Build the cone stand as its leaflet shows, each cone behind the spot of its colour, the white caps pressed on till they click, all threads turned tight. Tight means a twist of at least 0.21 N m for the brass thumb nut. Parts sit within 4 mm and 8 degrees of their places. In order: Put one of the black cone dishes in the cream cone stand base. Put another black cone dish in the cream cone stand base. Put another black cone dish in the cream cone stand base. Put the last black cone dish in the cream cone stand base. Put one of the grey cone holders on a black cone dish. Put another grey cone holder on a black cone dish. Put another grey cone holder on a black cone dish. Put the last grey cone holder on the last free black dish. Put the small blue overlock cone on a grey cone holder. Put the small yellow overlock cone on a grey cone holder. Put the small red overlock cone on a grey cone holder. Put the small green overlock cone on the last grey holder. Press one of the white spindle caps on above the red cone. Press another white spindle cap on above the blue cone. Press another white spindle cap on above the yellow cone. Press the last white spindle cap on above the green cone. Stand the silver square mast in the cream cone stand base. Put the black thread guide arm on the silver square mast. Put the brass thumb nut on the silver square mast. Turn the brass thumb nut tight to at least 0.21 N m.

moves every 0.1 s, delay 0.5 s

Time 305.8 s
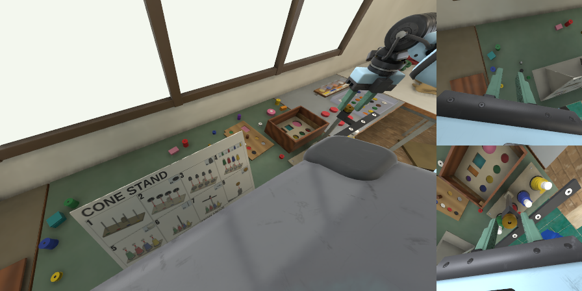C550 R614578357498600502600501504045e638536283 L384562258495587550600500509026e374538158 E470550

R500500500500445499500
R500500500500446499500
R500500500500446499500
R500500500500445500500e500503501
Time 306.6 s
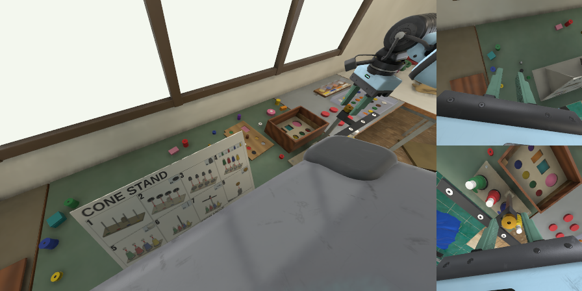C550 R614578357499600502488498599045e638537283 L384562258495587550600500509026e374538158 E470550

R500500500500468500500
R500500500500489500500
hold
hold
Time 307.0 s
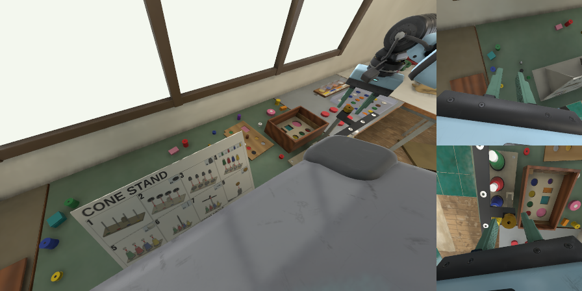C550 R614578357499600502419498559045e638537283 L384563259495587550600500509026e374538158 E470550

R500500500500500500460
R500500500500500500460
R500500500500500500463
hold
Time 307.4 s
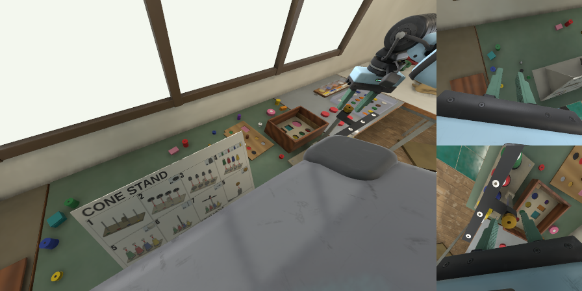C550 R614578357499600502403498523045e638537283 L384563259495587550600500509026e374538158 E470550

R500500500500504500500e500503500
R500500500500523500500e500504501
R500500500500543501500
R500500500500553501500
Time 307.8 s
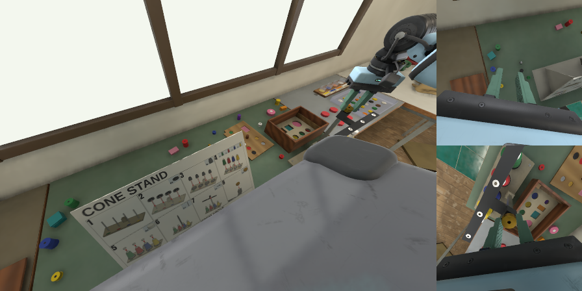C550 R614578357499600502403498523027e638537283 L384563259495587550600500509026e374538158 E470550

R500500500500555501500
R500500500500554501500e500501500
R501500500500554501500
R500500500500555500500
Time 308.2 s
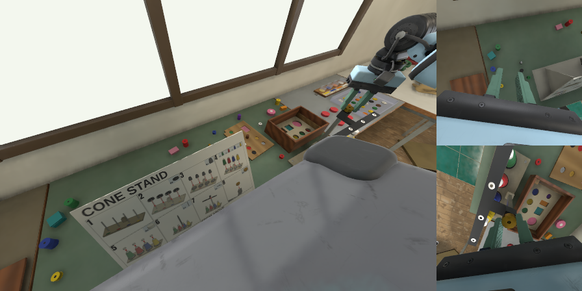C550 R614578357499600502411498546026e638538283 L384562259495586550600500509026e374538158 E470550

R500500500500555500500
R500499500500554500500e500501500
R501499500500555501500
R500499500501555501500
